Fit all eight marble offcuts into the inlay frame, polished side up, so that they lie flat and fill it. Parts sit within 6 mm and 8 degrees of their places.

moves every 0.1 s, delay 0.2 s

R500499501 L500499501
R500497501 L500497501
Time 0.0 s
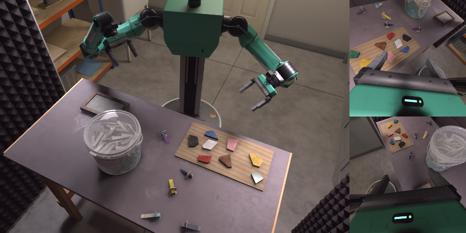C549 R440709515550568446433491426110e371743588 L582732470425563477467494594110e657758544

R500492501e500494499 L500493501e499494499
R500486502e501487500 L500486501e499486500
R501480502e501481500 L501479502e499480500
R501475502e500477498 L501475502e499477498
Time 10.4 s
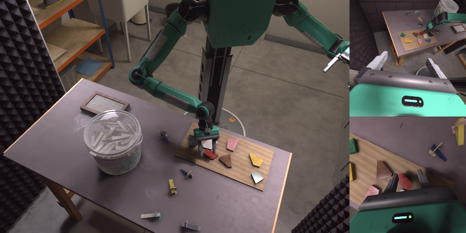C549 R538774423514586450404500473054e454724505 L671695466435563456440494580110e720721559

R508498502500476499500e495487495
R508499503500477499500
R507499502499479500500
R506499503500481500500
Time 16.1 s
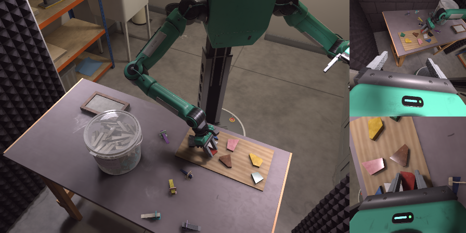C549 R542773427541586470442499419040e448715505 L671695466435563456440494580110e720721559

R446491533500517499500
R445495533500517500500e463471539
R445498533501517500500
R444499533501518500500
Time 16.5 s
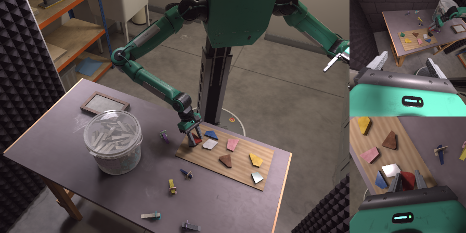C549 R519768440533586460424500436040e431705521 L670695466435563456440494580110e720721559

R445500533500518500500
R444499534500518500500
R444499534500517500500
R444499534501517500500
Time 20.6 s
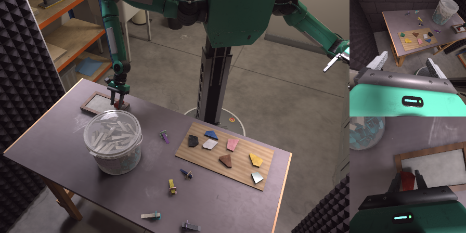C549 R417775500478586453410500543040e417656585 L670695466435563456440494580110e720721559

R499504502e500508502
R500504502e499505500
R501503501e499504498
R501504501e499504497
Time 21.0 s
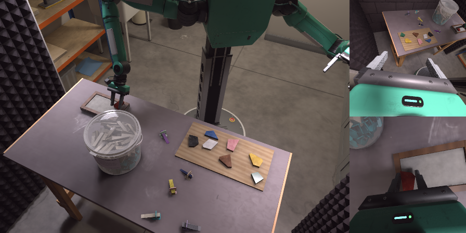C549 R416777501478586453410500543040e417659586 L670695466435563456440494580110e720721558

R501504501e499504497
R500503501e499503498
R500504501e499503497
Re499502497
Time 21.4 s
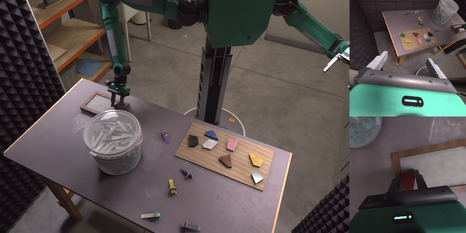C549 R416779501478586453410500543040e416661585 L670695466435563456440494580110e720721559

hold
hold
hold
R500499501500500500510
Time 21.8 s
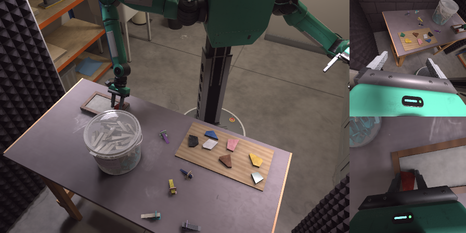C549 R416780501478586453410500543040e416661584 L670695466435563456440494580110e720721559

R500499501500500500506
hold
hold
hold
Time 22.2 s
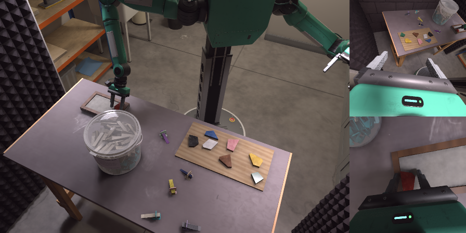C549 R416780501478586453410500543046e416661584 L670695466435563456440494580110e720721559

hold
R501490501
R504481500500499500500
R515477494500498500500
R528478486500496500500
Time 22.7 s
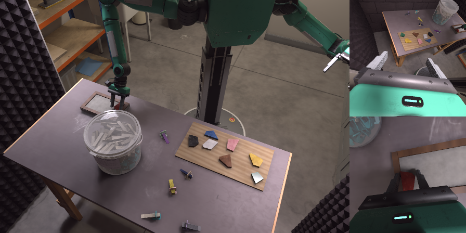C549 R416777501478586453410500543046e417658586 L670695466435563456440494580110e720721559

R542482478501495500500
R551489473501495500512
R555494470500494500500
R555497470500494500500
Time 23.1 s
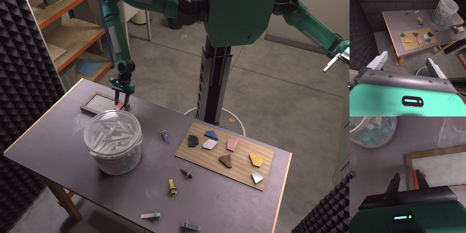C549 R430769493481586453407500538046e416659580 L671695466435563456440494580110e720721559

R556498471500494499500
R556499472500494499500
R556500472500494500500
R555500471500494500500
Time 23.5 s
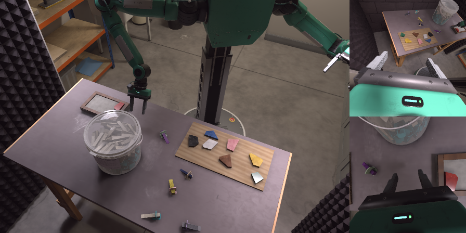C549 R454768480486586452404501529058e414667562 L670695466435563456440494580110e720721559

R556499471500494500500
R556499471500494500500
R556499471500494500500
R555499471500494500500
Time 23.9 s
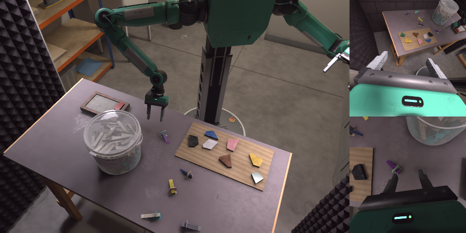C549 R478768467490587451402500521058e418677538 L670695466435563456440494580110e720721559

R553500473500494500500e525516446
R549501475500495499500e529512449
R545501476500496500500e528513456
R540503479500496500500e528512462
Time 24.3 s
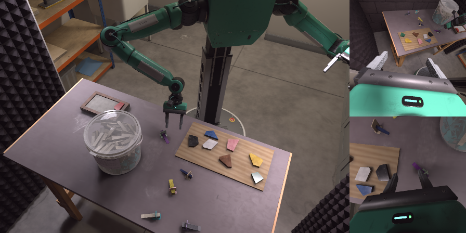C549 R501769455494587451401500512058e429685515 L671695466435563456440494580110e720721559

R533505484500496500500
R527505487500497499500
R519508491500497499500
R511510495
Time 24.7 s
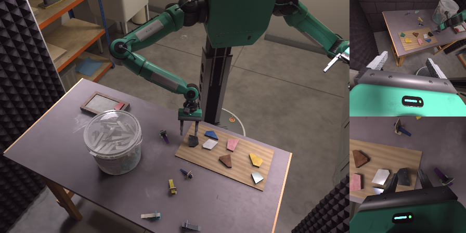C549 R518770446496587451400500507058e439689502 L671695466435563456440494580110e720721559

R505508498
R502506500
hold
hold
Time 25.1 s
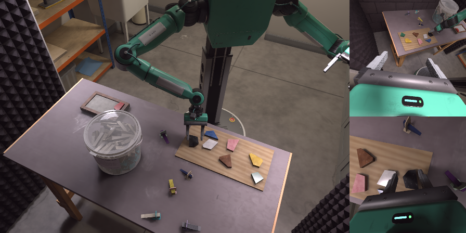C549 R523774443498587451400500505058e442692499 L671695466435563456440494580110e720721559

hold
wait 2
R498500501
hold
hold
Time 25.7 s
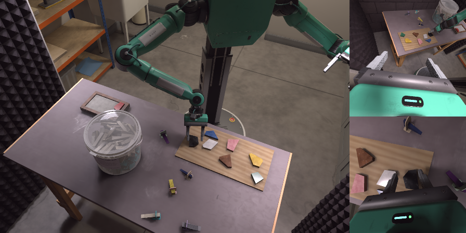C549 R522775443498587451400500505058e442692499 L671695466435563456440494580110e720721559

hold
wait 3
R499509501
R499518500499500501500
R499519500
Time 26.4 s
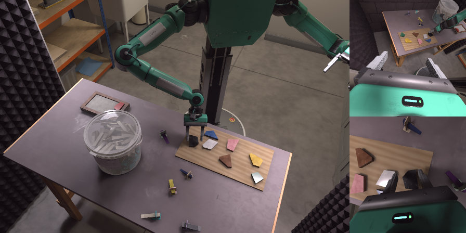C549 R522777443498587451400500505058e442693499 L671695466435563456440494580110e720721559

R500514501e505504496
R500507501
hold
hold
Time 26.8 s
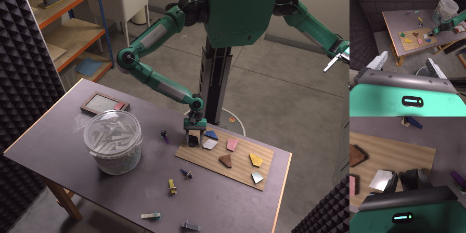C549 R522783443497586450400500505058e444695498 L671695466435563456440494580110e720721559

hold
R499499501500500500496
hold
R500499501500500500496
hold
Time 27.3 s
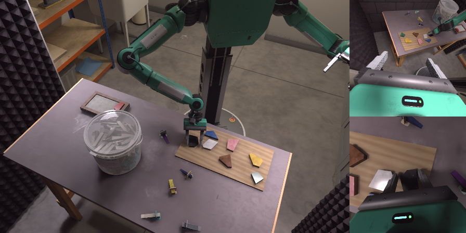C549 R522783443497587450400500505054e444695498 L671695466435563456440494580110e720721559

R500499501500500500496
hold
R499499501500500500496
hold
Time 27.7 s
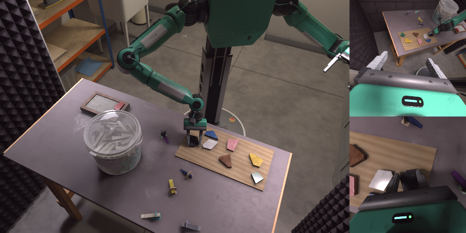C549 R522783443497587450400499505048e444695498 L671695466435563456440494580110e720721559

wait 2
R500490501
R498479502500501500500
R490471507500507500500
R478470514500514500500
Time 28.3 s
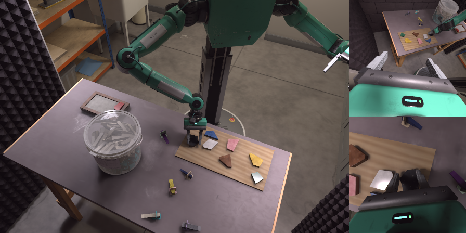C549 R522779443497587450400499505048e443694499 L671695466435563456440494580110e720721559

R462475523500521500500
R449484531500525500500e475487528
R443492535500527500500
R442496535501527501500
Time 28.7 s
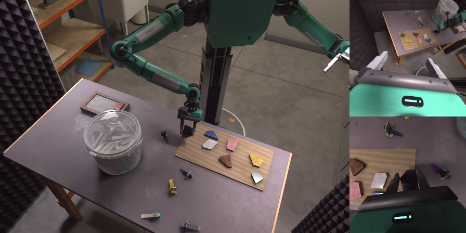C549 R507769452484587453406500533048e434689508 L671695466435563456440494580110e720721559

R442498536501527501500
R443499536500527500500
R442500536500527500500
R442500536501527501500
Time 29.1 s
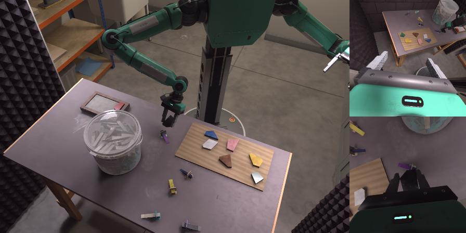C549 R482768467467587463426501567048e423684525 L671695466435563456440494580110e720721559

R442499536501527501500
R444499535500526500500
R444499535500526500500
R444498535500526500500
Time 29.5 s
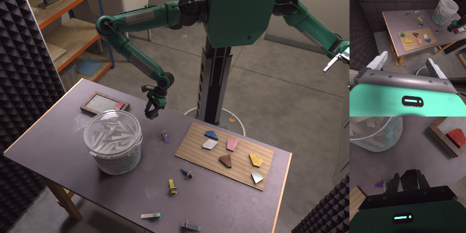C549 R457768482455587479458500591048e417676543 L671695466435563456440494580110e720721559

R444498535501526500500
R445499535500526500500e497486535
R448500533500525501500e498489533
R451500530500523500500
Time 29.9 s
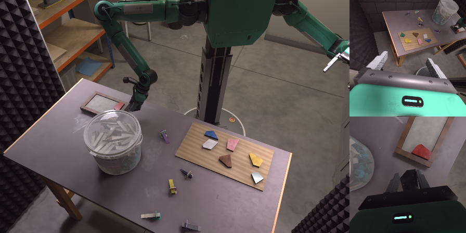C549 R433768497451587498496500600048e414668560 L671695466435563456440494580110e720721559

R456501528500521500500
R461502525500519500500
R467503521500515500500
R474504517500512500500
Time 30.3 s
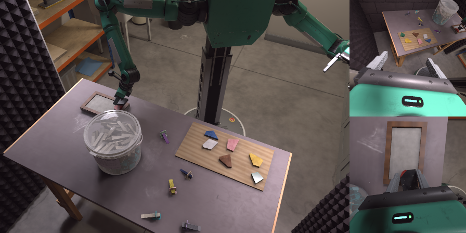C549 R413769509453587513528500596048e414663570 L670695466435563456440494580110e720721559

R481506513500510501500
R488508508500508501500
R495508504
R499506502500501500500
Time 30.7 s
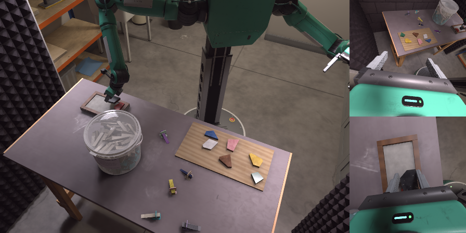C549 R404773514455587520542500591048e414663571 L670695466435563456440494580110e720721559

hold
hold
hold
hold
hold
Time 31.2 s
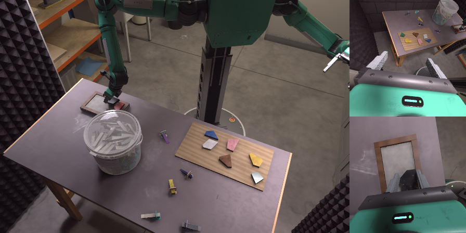C549 R404774515455587521543500590048e414663570 L670695466435563456440494580110e720721559

R502499501
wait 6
R500500501
R499502501
R499503502
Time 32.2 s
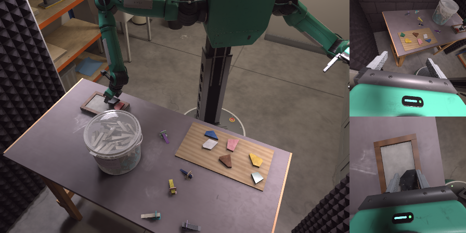C549 R404775515455587521543500590048e414663570 L670695466435563456440494580110e720721559

R499504502
R500504501500501500500
R501504500
R502504500
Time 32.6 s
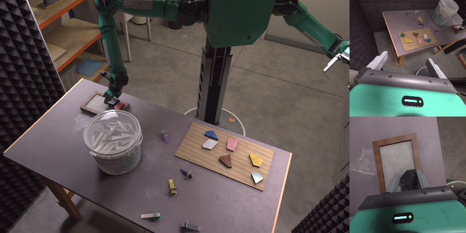C549 R404777515456587521543500590048e414664568 L670695466435563456440494580110e720721559

R501504501
R501503501
R501503501
R501503501
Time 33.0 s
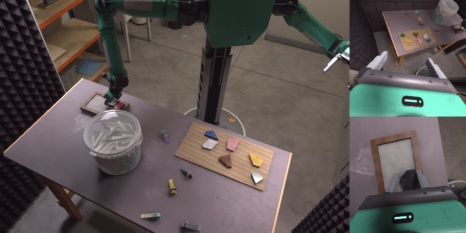C549 R404779515456587522544500590048e414665566 L670695466435563456440494580110e720721559

hold
R501499501
hold
hold
hold
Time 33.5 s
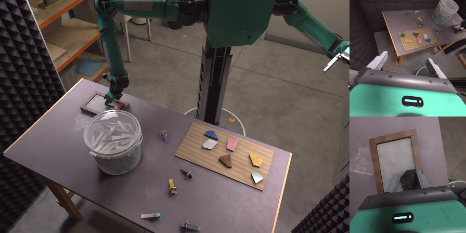C549 R404780515456587521544500590048e414665566 L670695466435563456440494580110e720721559

hold
hold
R500499501500500500510
R500499500500500500506
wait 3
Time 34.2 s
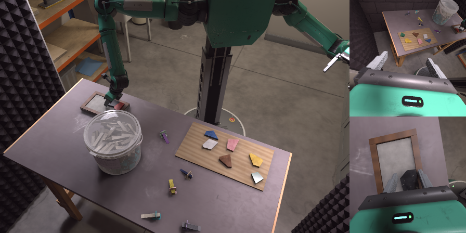C549 R404780514456587521544500590054e414665566 L670695466435563456440494580110e720721559

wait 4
R500499502
hold
hold
hold
R501490501500498500500
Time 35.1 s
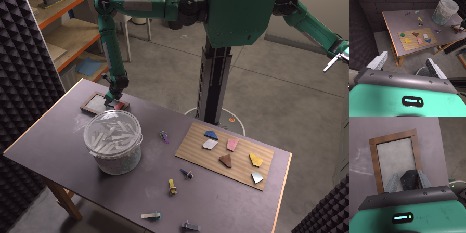C549 R404780515456587521544500590054e414665566 L670695466435563456440494580110e720721559

R503481500500496500500
R511478495500490500500
R520480490500483500500
R531484484500477500500
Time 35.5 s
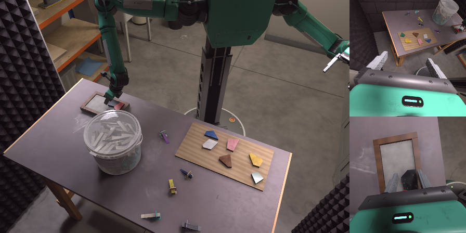C549 R406774514454587518537500593054e414663570 L670695466435563456440494580110e720721559

R538488479500474500496
R542493478500472500500
R543496477499472500500
R544498478499472500500
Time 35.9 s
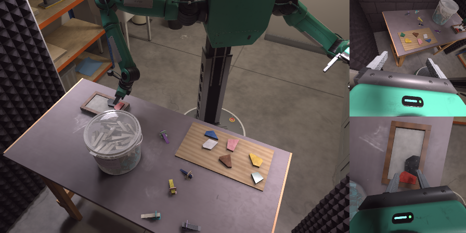C549 R421769505451587500500500600050e414662569 L671695466435563456440494580110e720721559

R544498478500472500500
R544499479500472500500
R544500479499472500500
R543500480499472499500
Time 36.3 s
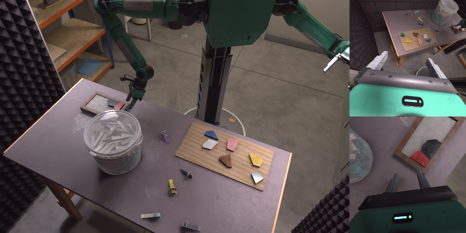C549 R440768495455587480459500591050e414666561 L671695466435563456440494580110e720721559

R543499481500473499500
R545499481500472500500
R545499481499472500500
R545499482499472499500
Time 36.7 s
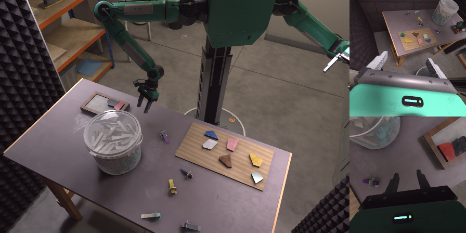C549 R459768486467587463426500567050e415670553 L671695466435563456440494580110e720721559

R545499483500472499500
R546499484500472500500
R546499485499472500500
R546499485499472499500
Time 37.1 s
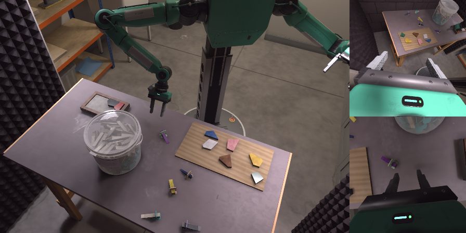C549 R478768478485587453405500531050e416676544 L671695466435563456440494580110e720721559

R546499486500472499500e508511475
R546499487500472499500e510510473
R547499486499472499500e511511472
R547500488499472499500e512510471
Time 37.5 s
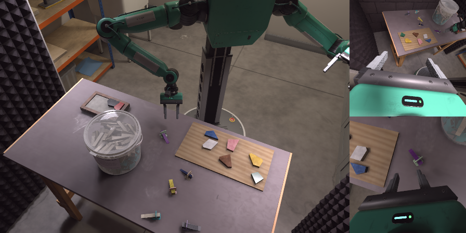C549 R499768471505587451401500489050e419681534 L671695466435563456440494580110e720721559

R547499489500472500500
R546499489500473500500
R547499489500473499500
R545500490499473499500
